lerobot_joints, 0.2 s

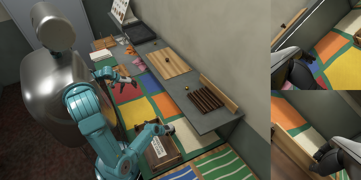R joints -3 27 -29 89 -11 -40 51, 392 -259 81, 9 -1 -100, 99 -10 9, 0, tips 14 39 124, 20 55 125, 2 54 125. L joints -11 14 -28 127 -8 -75 22, 322 124 224, 0 0 -100, -99 17 0, 96, tips 15 12 123, 21 -106 124, 4 -106 125. Torso joints 528. Base. Camera 58 -636 1064, 26 63 -73, 86 -50 -12
{"right_j1.pos": -3.0, "right_j2.pos": 26.9, "right_j3.pos": -28.7, "right_j4.pos": 89.0, "right_j5.pos": -10.9, "right_j6.pos": -40.5, "right_j7.pos": 51.1, "right_grip.pos": 0, "right_thumb_x.pos": 13.8, "right_thumb_y.pos": 39.4, "right_thumb_z.pos": 124.2, "right_index_x.pos": 20.1, "right_index_y.pos": 54.6, "right_index_z.pos": 124.7, "right_middle_x.pos": 2.4, "right_middle_y.pos": 53.9, "right_middle_z.pos": 125.5, "left_j1.pos": -11.1, "left_j2.pos": 13.8, "left_j3.pos": -27.8, "left_j4.pos": 126.6, "left_j5.pos": -7.6, "left_j6.pos": -74.8, "left_j7.pos": 22.4, "left_grip.pos": 100, "left_thumb_x.pos": 15.2, "left_thumb_y.pos": 12.0, "left_thumb_z.pos": 123.1, "left_index_x.pos": 21.2, "left_index_y.pos": -105.7, "left_index_z.pos": 124.2, "left_middle_x.pos": 4.1, "left_middle_y.pos": -106.2, "left_middle_z.pos": 125.3, "t1.pos": 527.8, "forward.pos": 0.0, "left.pos": 0.0, "turn_left.pos": 0.0}

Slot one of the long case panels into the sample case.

{"right_j1.pos": -2.6, "right_j2.pos": 25.6, "right_j3.pos": -28.5, "right_j4.pos": 85.8, "right_j5.pos": -12.3, "right_j6.pos": -38.2, "right_j7.pos": 51.6, "right_grip.pos": 0, "right_thumb_x.pos": 17.8, "right_thumb_y.pos": 67.1, "right_thumb_z.pos": 111.2, "right_index_x.pos": 19.5, "right_index_y.pos": 39.3, "right_index_z.pos": 117.8, "right_middle_x.pos": 4.3, "right_middle_y.pos": 43.3, "right_middle_z.pos": 120.1, "left_j1.pos": -11.1, "left_j2.pos": 13.8, "left_j3.pos": -27.8, "left_j4.pos": 126.6, "left_j5.pos": -7.6, "left_j6.pos": -74.8, "left_j7.pos": 22.4, "left_grip.pos": 100, "left_thumb_x.pos": 15.2, "left_thumb_y.pos": 12.0, "left_thumb_z.pos": 123.1, "left_index_x.pos": 21.2, "left_index_y.pos": -105.7, "left_index_z.pos": 124.2, "left_middle_x.pos": 4.1, "left_middle_y.pos": -106.2, "left_middle_z.pos": 125.3, "t1.pos": 527.8, "forward.pos": 0.0, "left.pos": 0.0, "turn_left.pos": 0.0}
